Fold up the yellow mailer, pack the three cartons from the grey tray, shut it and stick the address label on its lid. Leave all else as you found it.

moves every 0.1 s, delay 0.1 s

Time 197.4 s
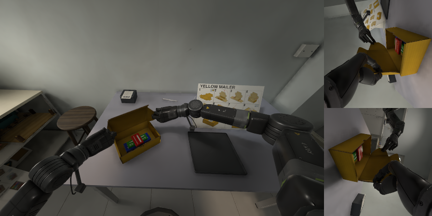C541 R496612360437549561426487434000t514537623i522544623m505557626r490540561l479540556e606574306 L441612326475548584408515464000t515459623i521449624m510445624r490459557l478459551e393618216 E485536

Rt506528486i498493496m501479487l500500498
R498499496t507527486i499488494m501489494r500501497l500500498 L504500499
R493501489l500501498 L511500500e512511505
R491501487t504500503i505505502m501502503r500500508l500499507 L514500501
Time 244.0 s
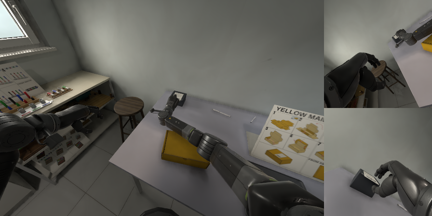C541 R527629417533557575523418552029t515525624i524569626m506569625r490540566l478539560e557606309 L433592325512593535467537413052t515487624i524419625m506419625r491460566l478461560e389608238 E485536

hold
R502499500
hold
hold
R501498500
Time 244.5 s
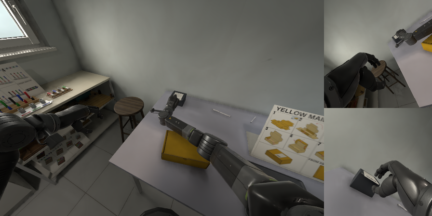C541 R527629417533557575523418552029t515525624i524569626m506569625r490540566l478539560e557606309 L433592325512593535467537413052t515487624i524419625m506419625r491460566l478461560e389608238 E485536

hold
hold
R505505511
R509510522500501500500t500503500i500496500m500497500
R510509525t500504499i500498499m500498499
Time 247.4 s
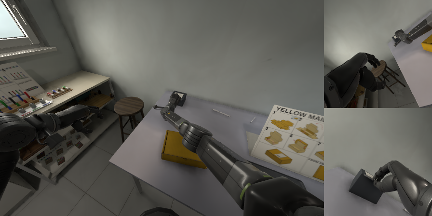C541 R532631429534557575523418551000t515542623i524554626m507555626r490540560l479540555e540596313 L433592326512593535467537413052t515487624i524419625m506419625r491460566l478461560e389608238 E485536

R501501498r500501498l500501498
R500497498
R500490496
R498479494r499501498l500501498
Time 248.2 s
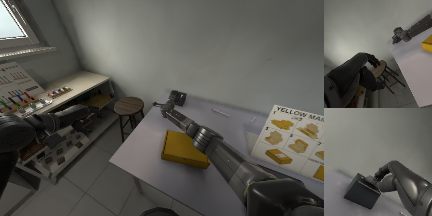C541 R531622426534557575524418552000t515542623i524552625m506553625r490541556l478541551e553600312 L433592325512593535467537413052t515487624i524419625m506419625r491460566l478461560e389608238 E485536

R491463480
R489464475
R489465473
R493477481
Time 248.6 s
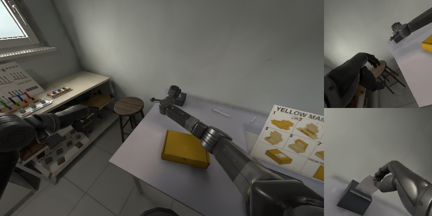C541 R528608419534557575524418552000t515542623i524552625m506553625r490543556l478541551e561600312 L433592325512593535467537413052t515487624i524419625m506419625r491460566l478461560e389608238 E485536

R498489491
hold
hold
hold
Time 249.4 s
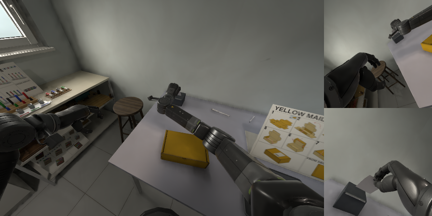C541 R526603414534557575524418552000t515542623i524552625m506553625r490543556l478541551e563601311 L433592325512593535467537413052t515487624i524419625m506419625r491460566l478461560e389608237 E485536

B480501442
R501498498 B476501433
B475502426
B474502424
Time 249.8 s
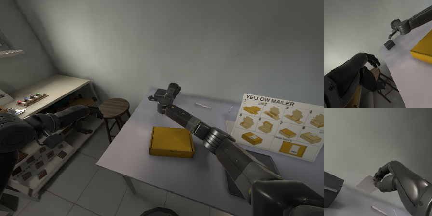C541 R526603414534557575524418552000t515542623i524552625m506553625r490543556l478541551e563601312 L433592325512593535467537413052t515487624i524419625m506419625r491460566l478461560e389608238 E485536

B475502427
B476502432
B480502441
B484501452
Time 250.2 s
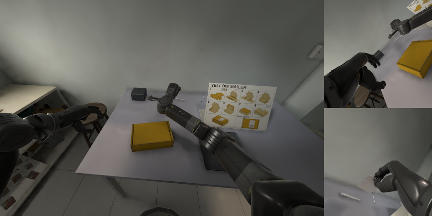C541 R525603414534557575524418552000t515542623i524552625m506553625r490543556l478541551e562601312 L433592325512593535467537413052t515487624i524419625m506419625r491460566l478461560e389608238 E485536

B489500468
B494500484
hold
hold
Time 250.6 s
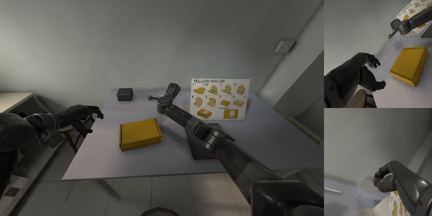C541 R525603415534557575524418552000t515542623i524552625m506553625r490543556l478541551e562601312 L433592326512593535467537413052t515487624i524419625m506419625r491460566l478461560e389608239 E485536

hold
hold
hold
hold
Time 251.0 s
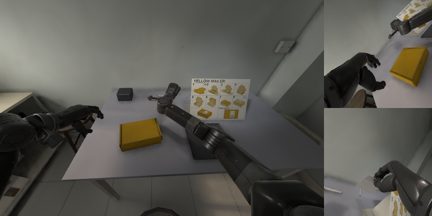C541 R525603414534557575524418552000t515542623i524552625m506553625r490543556l478541551e563601312 L433592325512593535467537413052t515487624i524419625m506419625r491460566l478461560e389608238 E485536

hold
hold
R489500481500495500500
R477501463501490500500
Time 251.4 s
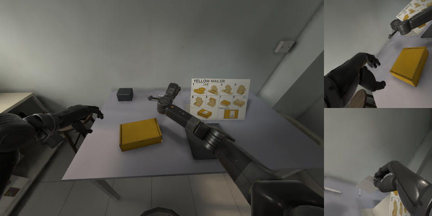C541 R525603414534557575523418552000t515542623i524552625m506553625r490543556l478541551e563601312 L433592325512593535467537413052t515487624i524419625m506419625r491460566l478461560e389608238 E485536

R469502450501486500500
R469502449502485500500
R468503450501485500500e516513487
R468503451501486500500e513511489
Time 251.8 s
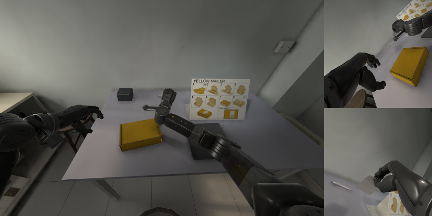C541 R514604397520556580514417554000t515542623i524552625m506553625r490543556l478541551e569607307 L433592325512593535467537413052t515487624i524419625m506419625r491460566l478461560e389608238 E485536

R468503451501486500500e510510490
R469503450501486500500e508511489
R468503450501485500500
R468502451501485500500
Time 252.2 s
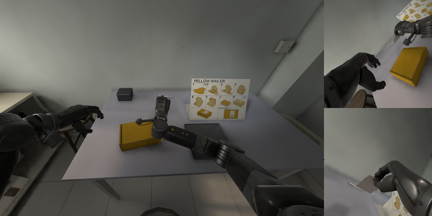C541 R501605379505555583504416555000t515542623i524552625m506553625r490543556l478541551e573611303 L433592326512593535467537413052t515487624i524419625m506419625r491460566l478461560e389608238 E485536

R469503451501485500500
R468502451501486500500e499509492
R469503451501486500500e497508493
R469504454501486500500e495508494
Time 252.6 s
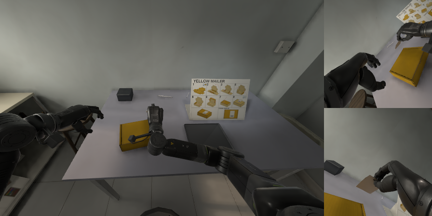C541 R489606361489554584493416553000t515542623i524552625m506553625r490543556l478541551e574615299 L433592326512593535467537413052t515487624i524419625m506419625r491460566l478461560e389608238 E485536

R474512463501488500500e496509492
R480519475500491500500
R489517487500495500500
hold
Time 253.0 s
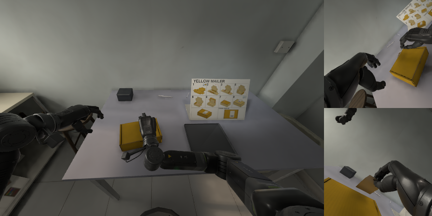C541 R479611348478553582486415551000t515542623i524552625m506553625r490543556l478541551e572618297 L433592326512593535467537413052t515487624i524419625m506419625r491460566l478461560e389608238 E485536

hold
R501499500
hold
R501501500
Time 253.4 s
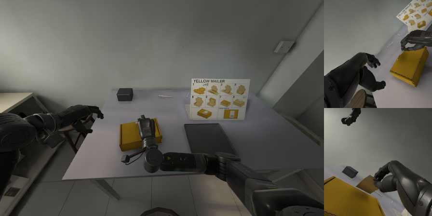C541 R478613347477553582485415551000t515542623i524552625m506553625r490543556l478541551e572619296 L433592326512593535467537413052t515487624i524419625m506419625r491460566l478461560e389608238 E485536

R501504499
R501508499 L505503504498504501500t500494500i500506500m500505500
R502510499 L511510513495510503500t500489500i500511500m500511500
R502510499 L517516521492515504500t500488500i500512500m500512500
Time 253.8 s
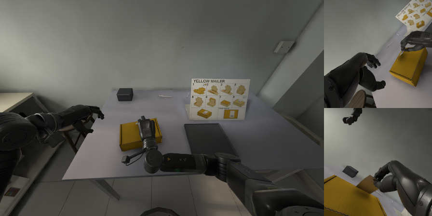C541 R478615347477553582485415551000t515542623i524552625m506553625r490543556l478541551e572620295 L434593327512594533465535413047t515484624i524422625m506422625r491460566l478461560e389608239 E485536

R503511496 L520519525491517505500t500497500i500501500m500501500
R502510494 L520519525491518504500t501486497i499506499m500506498r500500498l501500498
R503510492 L520519525492518504500t500498500i500503500m500503500r499500500l501500500
R503512492 L520519525492518504500t501494498i499504499m500504499r499500500l500500499
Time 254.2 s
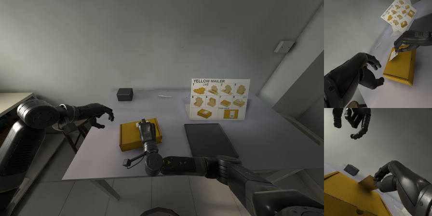C541 R479619346477553582485415551000t515542623i524552625m506553625r490543556l478541551e573621293 L440601335513597519444523420026t515471623i524431625m506431624r491460565l479461559e393605250 E485536

R503516490e504503495 L521519525492518505500t501484495i499509498m500509498r500500498l500500498
R503518491 L521519524491518505500t500499500i500500501m500501500r500500501l500500501
R503518492 L521519524491518505500t500491498i500504500m500504499r500500499l500500499
R503514494 L520520524491517505500t499512503i501496501m500496502r500500502l500500502
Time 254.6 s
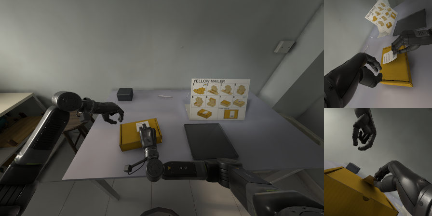C541 R480625343477553582485415551000t515542623i524552625m506553625r490543556l478541551e574623291 L448609344510599505426510434012t516463622i523436625m506437624r490460565l479461559e400601263 E485536

R502509495 L520520525491518505500
L521519524492517505500r500500501
R501502498 L523519522493516504500t500504501
R500499500498500500500t500506498i499495498m500497498 L528519518494512503500i500499501
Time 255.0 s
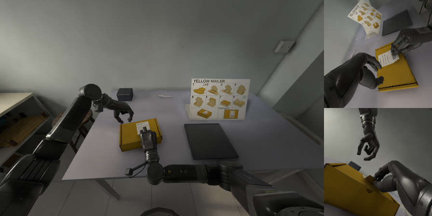C541 R480629341477553582485415551000t515542623i524552625m506553625r490543556l478541551e575624289 L455616353503600491412498452024t515473624i524434625m506434625r490460566l478461560e412594277 E485536

R500496502494500499500t499500500i500499500m500499500 L534519514
R499492505491500498500t500499500i500501500m500501500 L538519511
R499491507490500497500t500498500i500502500m500502500 L541520509501500501500
R499492506489499497500t500498500i500503500m500503500 L533519507
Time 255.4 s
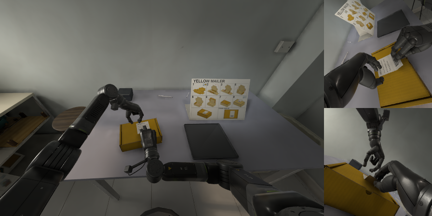C541 R480628342478560577484420558000t515541624i524553625m507554625r490543556l478541551e574623289 L467624359500599486409495460025t515473624i524433626m506434625r490460566l478461560e425589285 E485536

R499495505488499496500t500497500i500503500m500503500 L520518503
R499497504486500496500t499490500i500508500m500508500r500499504l500500502 L506516501
R499498503486500496500t499489500i500508500l500499503e493493511 L500516499
R498498503486500496500t499489500r500498507l501498506 L498513499
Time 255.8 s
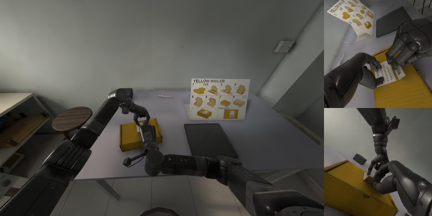C541 R479627344481572566480431570010t515534624i524559625m507560625r490542557l478541552e573622292 L475630361500599487408495460024t515473624i524433626m506435624r490460566l478461560e432590286 E485536

R499499504485500496500t499492500l500499504 Lm500497502
R498499505484500495500r500500504 Li500499500m500495503
R499500506482500495500m500501500r500500502l500500502 Lm500494503
R498500506480500494500t499500501r500500502 L496511498
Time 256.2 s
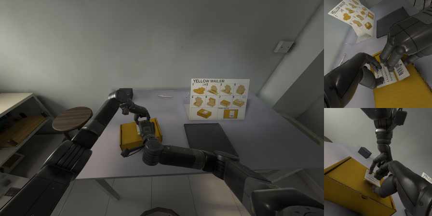C541 R479627346485585551476447582023t515525624i524563625m507563625r490541563l478540557e570619297 L475631361501599488408496460022t515473624i524435625m506437623r490460566l478461560e432591287 E485536

R498501506479500494500t500502501e486488515 Li500498501m500492504
R499501503483500495500t500503501r500500502l501500501 Lm500491505
R501501498489500497500t500505500r500499501l501500501 Li500498501
R502500492t500505500 Li500497501m500490505
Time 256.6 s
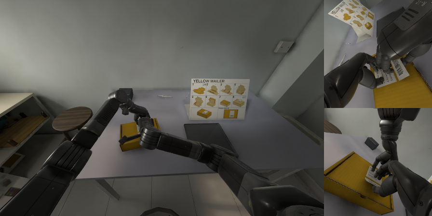C541 R479628346492595529474470592023t515525625i524563625m507564625r490541566l479540558e565615302 L475631361501599489408497460023t515473624i524434625m506437623r490460566l478461560e432591287 E485536

R503498489l500500501 Lm500489505
R504496485t500501500 Lm500488506
R505492482 Lm500487506
R504493485 Li500497501m500487506
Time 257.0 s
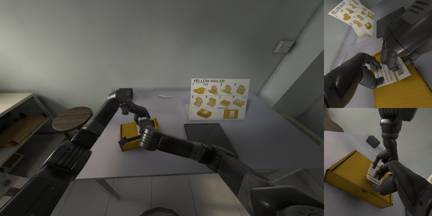C541 R480628342492596527473472592018t515530625i524563625m507564625r490540566l479539559e565616301 L475631361501599489408497460023t515473624i524434625m506436623r490460566l478461560e432591287 E485536

R502496492 Lm500486506
hold
Lm500485506
Lm500484506
hold
Lm500483506
R499499501 Lm500483507
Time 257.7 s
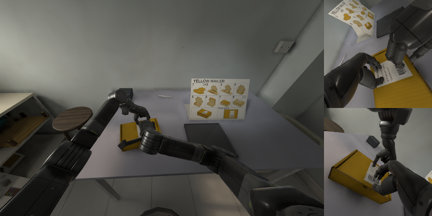C541 R481626339492596527473472592018t515530625i524563625m507564625r490540566l479539559e565616301 L475630361501599489408496460024t515473624i523433626m506436624r490460566l478461560e432591287 E485536

R499500501 Li501497500m500482507
R499500501
Lm500481507
Li500502500
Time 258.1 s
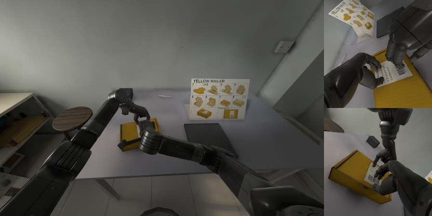C541 R481626339492596527473472592018t515530625i524563625m507564625r490540566l479539559e565616301 L475630361501599489408496460025t515473624i524430626m506436624r490460566l478461560e432591287 E485536

Lm501480507
R502497501499499500500
R516485499499493499500
R532471499498486499500t500497500i500503501m500503501e541481508 L498511498m500479506
R543464503498483499500t500491500i500508501m500508501e555474507 L499502497
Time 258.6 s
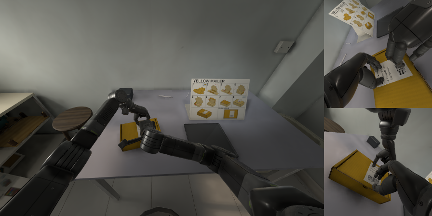C541 R483625338492596526471473592018t515530625i524563625m507564625r490540566l479539559e567615301 L475630361501599489408497460024t515473624i524433626m507435625r490460566l478461560e432591287 E485536

R545466509498483500500t500486500i500514500m500513500e558470503 L500494493m500479506
R542472519499485500500t500483500i500517500m500516500e554472498 L504494483503500502500
R539478525500487500500t500485500i500515500m500514500 L507499471509500503500
R537482531500488500500i500509500 L507507470510500503500m501498500
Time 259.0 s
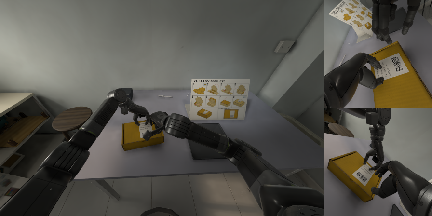C541 R498613341487597522452475584044t515518625i524577626m507576625r490540566l479539559e587605302 L475629359500599489409495460033t515473624i524433626m506418630r490460566l478461560e429593284 E485536

R539482534501488501500 L503514479506500502500m501504499
R542481538501488501500 L500516491m501508499
R543482539501488501500 Lm501511498
R533486531501490501500 L497508496m501513498
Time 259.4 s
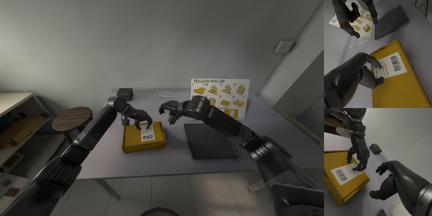C541 R513606354484597520439474575062t515508625i524586626m507585626r490540566l479539559e603596299 L477630353498600502409499459033t515473624i524433626m506417628r490460566l478461560e423601278 E485536

R518492517 L496498493m501514498
R503497504 L498494483m500515498
L503496471m500511498
L507503470m500503499
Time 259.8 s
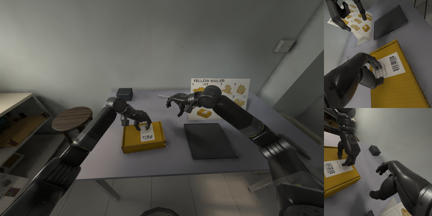C541 R521603362481596519433473569062t515508625i524586626m507585626r490540566l479539559e608591297 L477629350497600499409497459026t515473624i524433626m507432626r490460566l478461560e422602277 E485536

L505513481m500499500
L502513494m500497500
hold
hold
